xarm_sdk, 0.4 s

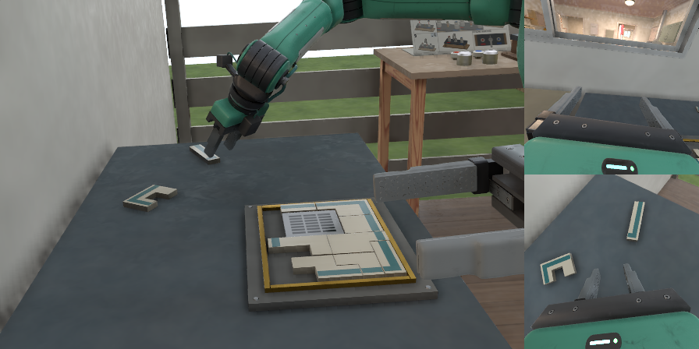R 668 -239 73, 46 -37 -81, -63 -77 0, 45. L 460 474 256, 100 4 -7, 4 -100 -7, 110. Base. Camera 539 797 414, 4 -93 -36, -100 -3 -5
right.set_servo_cartesian([668.2, -239.1, 73.3, -179.8, -36.0, -39.5])
right.set_gripper_position(345)
left.set_servo_cartesian([460.1, 474.2, 256.2, -135.5, -84.2, -42.2])
left.set_gripper_position(850)
base.move(0.0, 0.0, 0.0)

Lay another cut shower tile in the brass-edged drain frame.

right.set_servo_cartesian([703.8, -336.8, 62.9, -179.9, -36.7, -53.1])
left.set_servo_cartesian([460.2, 474.6, 256.1, -135.1, -84.3, -42.6])
base.move(0.0, 0.2, 0.0)
